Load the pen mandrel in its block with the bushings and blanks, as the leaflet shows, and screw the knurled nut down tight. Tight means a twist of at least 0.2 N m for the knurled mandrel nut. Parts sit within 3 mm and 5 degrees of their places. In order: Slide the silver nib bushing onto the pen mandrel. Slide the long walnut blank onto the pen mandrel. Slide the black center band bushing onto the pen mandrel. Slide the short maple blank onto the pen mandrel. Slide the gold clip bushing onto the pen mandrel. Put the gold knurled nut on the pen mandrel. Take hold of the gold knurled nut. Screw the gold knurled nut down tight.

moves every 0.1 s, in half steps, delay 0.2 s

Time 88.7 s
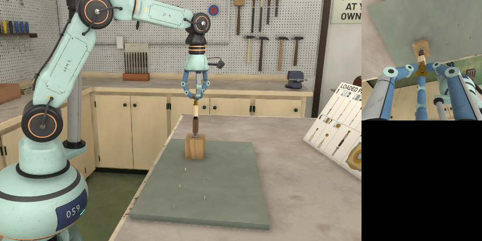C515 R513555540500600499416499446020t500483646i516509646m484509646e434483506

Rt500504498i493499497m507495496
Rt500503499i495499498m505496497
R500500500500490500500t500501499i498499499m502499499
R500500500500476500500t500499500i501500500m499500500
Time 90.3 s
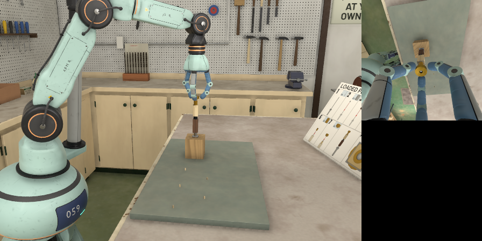C515 R513555539499600500576500435030t500477646i520512646m480511646e434483506

R500500500501398502500
R500500500501396502500
R500500500500396500500
R500500500500398500500
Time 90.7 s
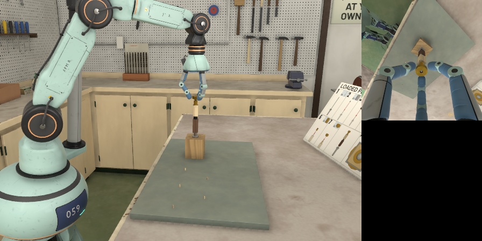C515 R513555540499600500598501519030t500477646i520512646m480511646e434483506

R498500501500396500500
R500502500500398500500
R500500500500398500500
R500500500500398500500
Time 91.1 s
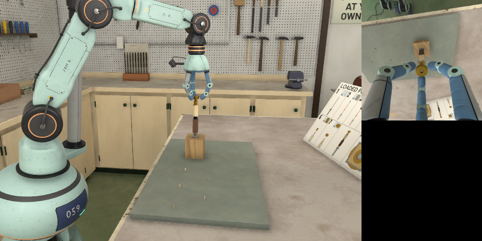C515 R513555540500600500564500577030t500477646i520512646m480511646e433483506

R500500500500396500500
R500502500498398501500
R500500500498398501500
R500500500500398500500
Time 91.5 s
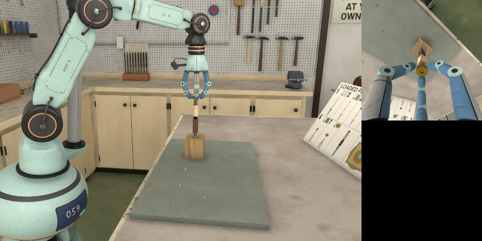C515 R513555539500600500491500600030t500477646i520512646m480511646e433483506

R498500501500398500500
R498500501501396502500
R500500500501398502500
R502500499500398500500
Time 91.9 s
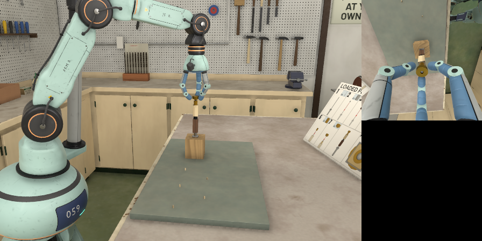C515 R512555540499600499417500556030t500477646i520512646m480511646e434483506

R499500498500398500500
R498500501500404500500
R500500500500442500500
R500500500500480500500
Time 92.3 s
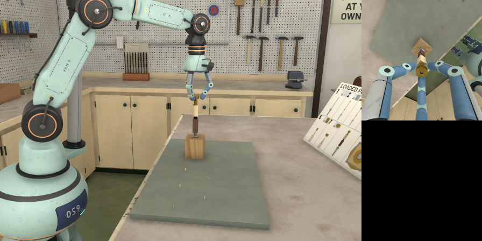C515 R512555539499600499400499492030t500477646i520512646m480511646e434483506

hold
R500500500
Rt500505500i495498500m504498500
R500500500500504500500t500501500i498499500m501500500
R500500500500508500500t500504499i494497498m506497498
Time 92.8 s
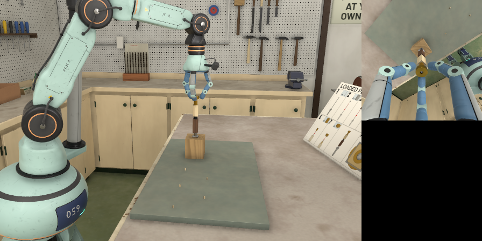C515 R512555540499600499403499475029t500478646i520511646m481511646e433483506

R500500500500512500500t500504500i496498500m504498500
R500500500500522500500m503498501
R500500500500554500500t500499500i500499500m500499500
R500502500500586500500t500502498i495497497m505496497
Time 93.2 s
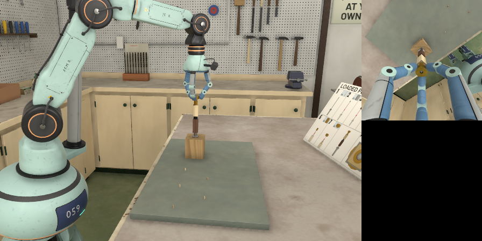C515 R512555540499600499401499485022t500481647i516510647m484510647e433483506

R500502500500598500500t500506496i491495494m509494494
R500500500500602500500t500508497i490496495
R502500499499604498500t500507497
R502500499499602498500i490497496
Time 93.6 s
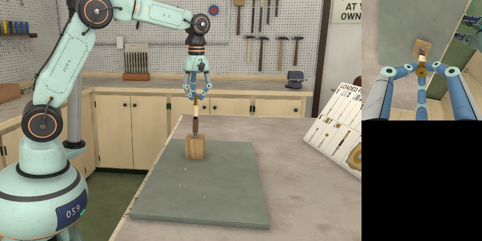C515 R512555540499600500411499545021t500481646i516508645m485509646e433483506

R500498500500602500500m508494496
R500498500500602500500i490497496
R500500500500602500500
R500500500500602500500
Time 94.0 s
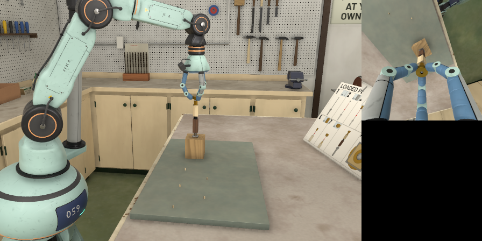C515 R512555539499600499469500595020t500481646i516508645m485509646e433483506

R500500500500602500500
R500500500499602498500
R500498500499604498500
R500498500500602500500
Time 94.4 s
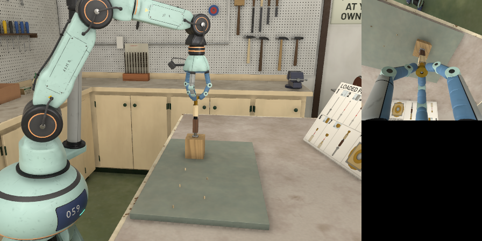C515 R512555540499600500544501590020t500481646i516508645m484509646e434483506

R500500500500602500500
R500500500500602500500
R500500500500602500500
R500500500499602498500
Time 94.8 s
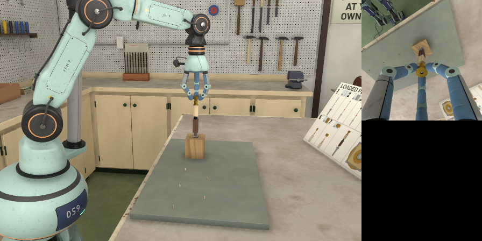C515 R512555540499600499597501523020t500481646i515508645m484509646e434483506

R499500498499604498500
R499498498500602500500i490498496
R502498499500602500500
R502500499499602498500
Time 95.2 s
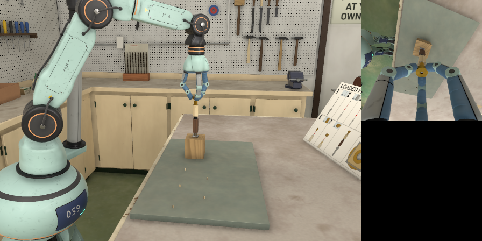C515 R512555539499600499585500447020t500481646i515509645m484509646e434483506

R500500500499602498500
R500500500502602499500
R500500500502602499500
R499498498500600500500
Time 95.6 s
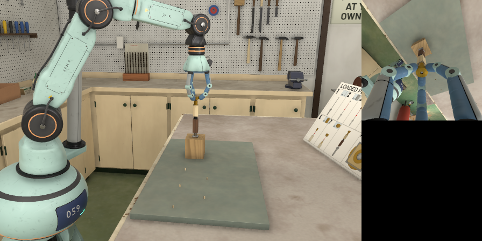C515 R513555540499600499532500405020t500482645i515509645m484509646e434483506

R499500498498602501500
R500500500499602498500
R500498500499602498500
R500500500500594500500
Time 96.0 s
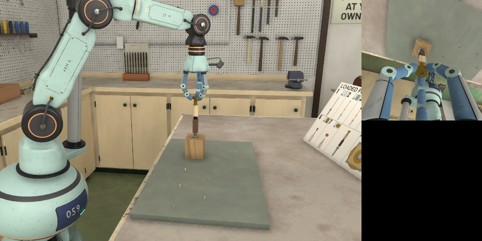C515 R513556539500600500448499415020t500482645i515509645m484509646e433483506

R500500500500558500500
R500498500500520500500
hold
R500500500500500500500
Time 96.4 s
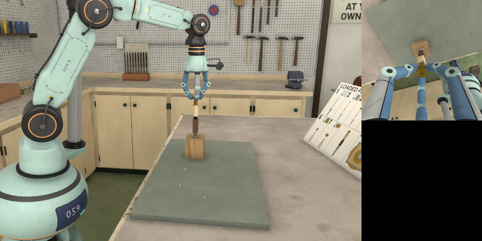C515 R513555539500600500416499446020t500482645i515509645m484509646e433483506

R500500500500498500500t500504498i493498497m507496496
R500498500500490500500t500501500i498499499m502498499
R500498500500476500500t500499500i501501500m499501500
R500500500500444500500t500498500i502501500m498501500
R500500500500414500500
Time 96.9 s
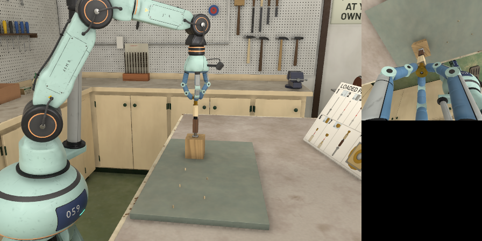C515 R513555539499600500417499444021t500481646i515509646m483509646e434483506

R500500500500400500500
R500500500500398500500
R500500500501398502500t500499500i502501500m499501500
R500500500501398502500
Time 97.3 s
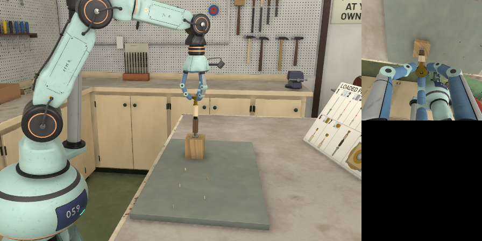C515 R513555539500600499471499404025t500479646i517510646m481510646e433483506

R500500500500396500500
R500500500500396500500t500499501i501500501
R500500500500398500500t500499501i501500501m499501501
R500500500500398500500t500499501i501500501
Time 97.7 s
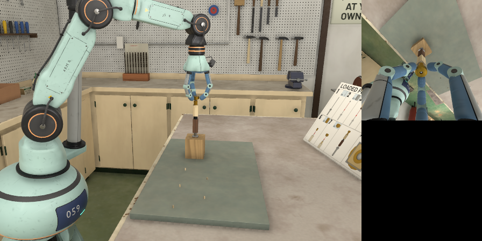C515 R513555539500600499538500407028t500478646i519511646m481511646e433483506

R500500500501398502500t500499500
R500500500501396502500
R500500500500398500500
R500500500500396500500
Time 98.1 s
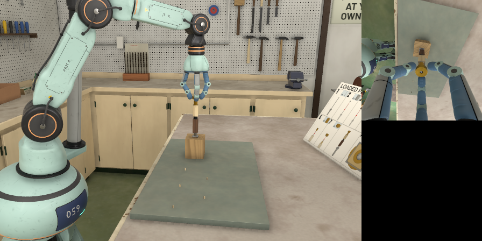C515 R513555540500600500592500461030t500477647i520511647m480512647e433483506

R500500500500396500500
R500500500500398500500
R500500500500398500500
R500500500498398501500
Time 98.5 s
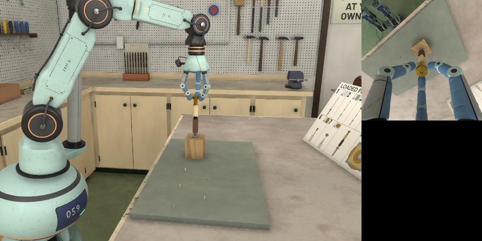C515 R513555540500600500592500538031t500477646i520511647m480512647e433483506

R500500500498400501500
R500500500501396502500
R500500500501396502500
R500500500500400500500
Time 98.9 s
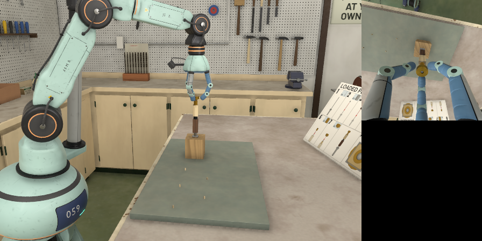C515 R513555539500600499539501592031t500477646i520511647m480512647e434483506

R500500500500400500500
R500500500500398500500
R500500500500398500500
R500500500500400500500
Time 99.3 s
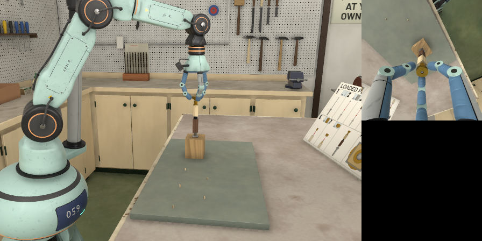C515 R513555539499600499453500588031t500477646i520511647m480512647e434483506

R500500500500398500500
R500500500500396500500
R500500500501396502500
R500500500501406502500
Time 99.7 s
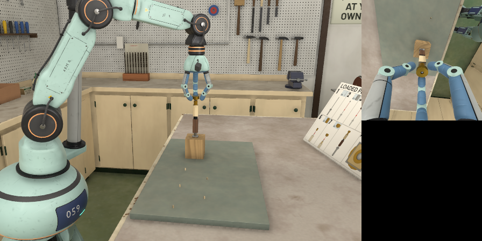C515 R513555539500600499408500540031t500477646i520511647m480512647e434483506

R500500500500442500500
hold
hold
hold
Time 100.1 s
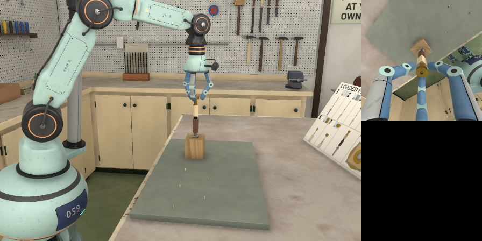C515 R513555539499600499403499475031t500477646i520511647m480512647e434483506

R500500500500504500500t500510500i495497500m505497500
R500500500500508500500
R500500500500512500500t500505500i495497500m505497500
R500500500500522500500i498499499m502499499
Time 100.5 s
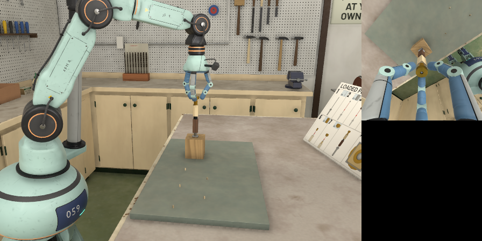C515 R513555539499600499403499476028t500479647i519511647m480511647e434483506

R500502500500554500500t500504498i494497497m506496497
R500502500500586500500t500508496i489495495m510493495
R500500500500600500500t500510495i488494494m511492494
R500500500499602498500
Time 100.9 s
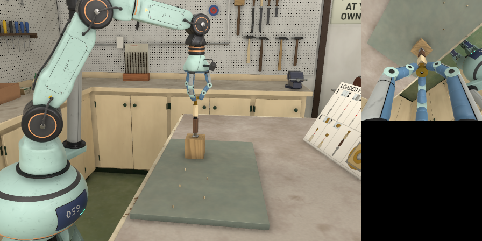C515 R513555539499600499400499508021t500483647i517509647m483510647e434483506

R500500500499602498500
R500500500500604500500
R500500500500602500500i489495494
R500500500500602500500
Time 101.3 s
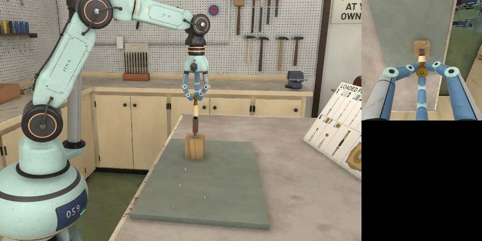C515 R513556539500600499428500569020t500484646i516509647m484510647e433483506

R500500500500602500500
R500500500500604500500
R500500500500602500500
R500500500500602500500
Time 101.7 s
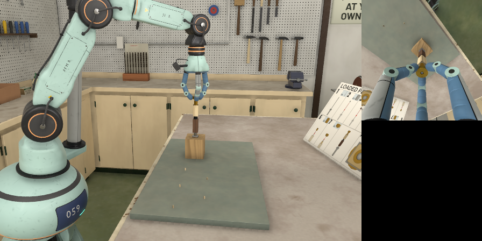C515 R512556539499600500498500600020t500484646i516509646m484510647e433483506

R502500499499602498500
R502500499499600498500
R500500500500602500500i488496495m509491494
R500500500500602500500
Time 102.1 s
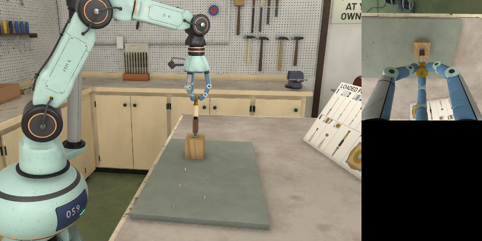C515 R512556539500600499569501573020t500484646i516509646m484510647e433483506

R502500499500604500500
R500500500500602500500
R500500500500604500500
R502500499500604500500
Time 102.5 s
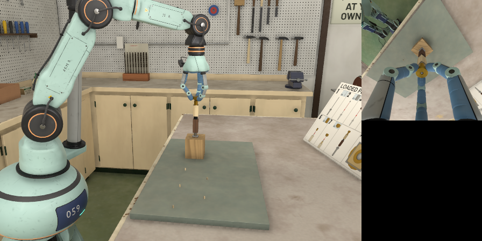C515 R512556540499600499600501494020t500484646i516509646m483509646e434483506

R500500497499600498500
R499500498499602498500
R499498498500602500500i490494495
R499498498500602500500m511493494
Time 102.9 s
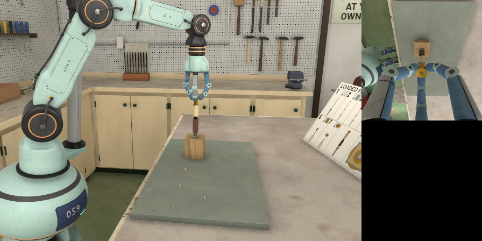C515 R513556540499600499566500425020t500483646i515509646m483509646e434483506

R500500500499602498500
R500500500499604498500
R499498498500602500500
R499500498500602500500
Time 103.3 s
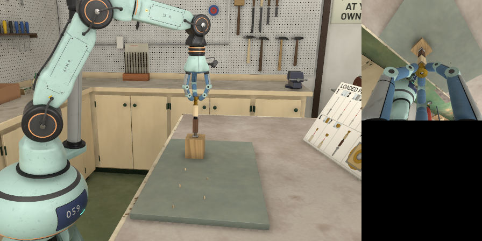C515 R513556540499600499504499400020t500483646i516509646m483509646e434483506

R500500500499602498500
R500498500499594498500
R500498500500558500500
R500500500500520500500
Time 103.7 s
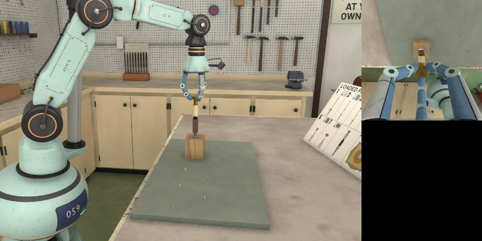C515 R513556539500600499426499433020t500483646i516509646m483509646e433483506

hold
hold
R498498501500490500500t500507497i492496497m508494496
R500498500500474500500t500502499i497499499m503498499
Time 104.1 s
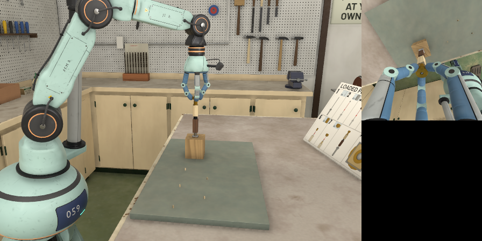C515 R513556539500600500415500447020t500483646i516509646m483509646e433483506

R500500500500444500500t500499500i501500500m499501500
R500500500500414500500t500497500i503501500m498502500
R499500498501400502500t500496500i504501500m497503500
R499500498501396502500
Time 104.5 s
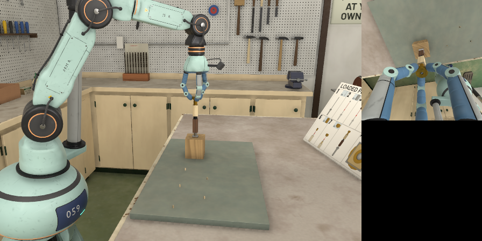C515 R513556539500600500429500429022t500483646i516510646m482509647e433483506

R500500500500398500500m500500499
R500500500500398500500t500499500m501500500
R500500500500398500500t500498500
R500500500500396500500
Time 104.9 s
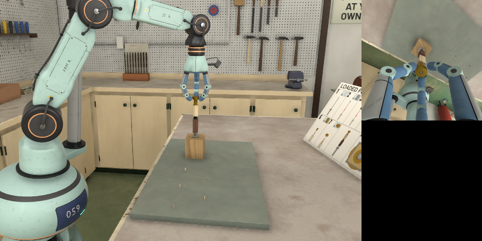C515 R512556539500600500499500400029t500479646i519511646m479512646e433483506

R500500500500396500500i500501500
R500500500500398500500
R500500500501398502500i501501500
R500500500500396503500m499500500
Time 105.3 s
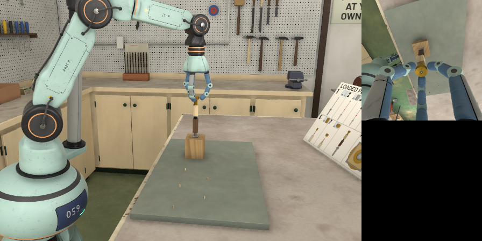C515 R512556539500600500570500429030t500477647i520511646m480512647e433483506

R500500500500398500500
R500500500500396500500
R500500500500398500500
R501500502500398500500
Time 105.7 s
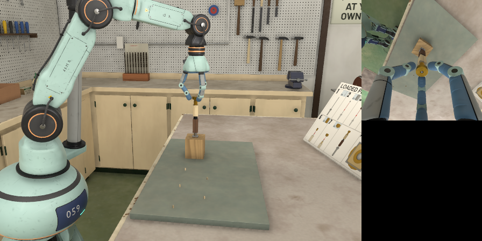C515 R512556539500600500600500509031t500477647i520512647m480511647e433483506

R500500500500398500500
R500500500500398500500
R500500500501398502500
R500500500500396503500
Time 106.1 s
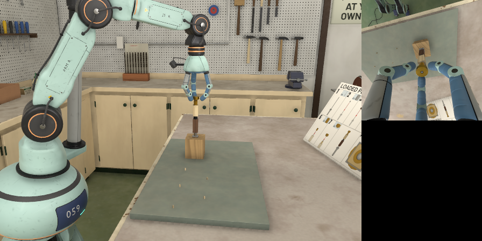C515 R512556539500600500571500570031t500477647i521512647m479511647e433483506

R500500500500396500500
R500500500500398500500
R500500500500398500500
R500500500500396500500
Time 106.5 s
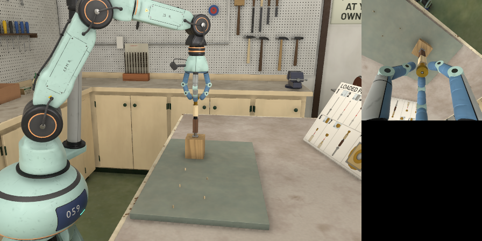C515 R512556539499600500491500600031t500477647i521512647m479511647e434483506

R500500500500396500500
R500500500500400500500
R500500500500398500500
R500500500500396500500
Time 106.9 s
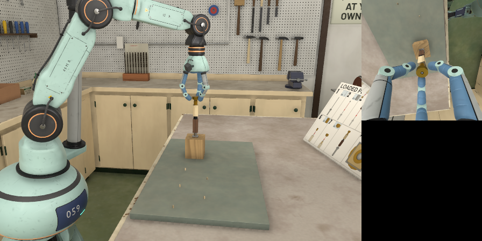C515 R512556539499600499429500571031t500477647i521512647m479511647e433483506

R500500500500398500500
R500500500501406502500
R500500500501442502500
R500500500500480500500
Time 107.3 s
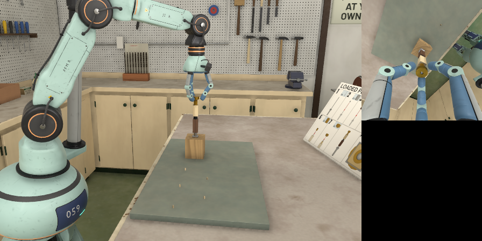C515 R512556539500600499400500492031t500477647i521512647m479511647e434483506

hold
hold
R500500500500504500500t500510500i491495500m505498500
R500500500500508500500
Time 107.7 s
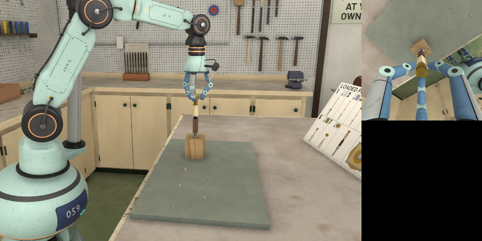C515 R512556539499600499403499475031t500477647i521512647m479511647e434483506

R500500500500512500500t500505500i496497500m505498500
R500500500500522500500t500502499i498499499m501499499
R500500500500554500500t500505497i494497496m506496497
R500500500500586500500t500509496i489495495m509494495
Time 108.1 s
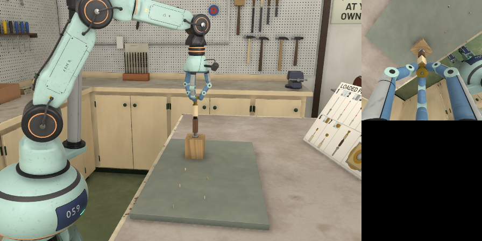C515 R513556539499600499402499482022t500482647i516509648m482511647e434483506

R500500500499600498500t500509496i489495495m510492495
R500500500499602498500t500509496i488495494m511492494
R498500501500602500500
R500500500500602500500
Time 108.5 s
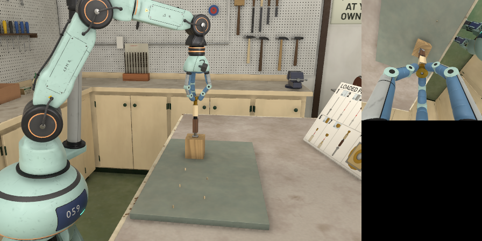C515 R513556539500600499411500545019t500484646i515508646m483511647e433483506

R500500500500602500500
R500498500500602500500
R500498500500602500500
R501500502500602500500i488497494m510491494
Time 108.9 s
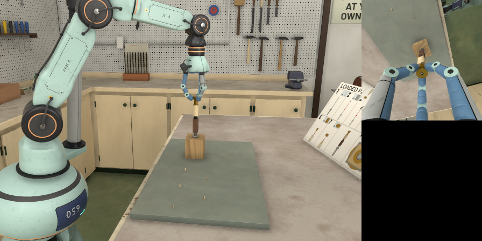C515 R512556539499600500460500591019t500484646i515507646m483511646e433483506

R501500502499604498500
R502500499499602498500
R502498499500602500500
R502498499500604500500
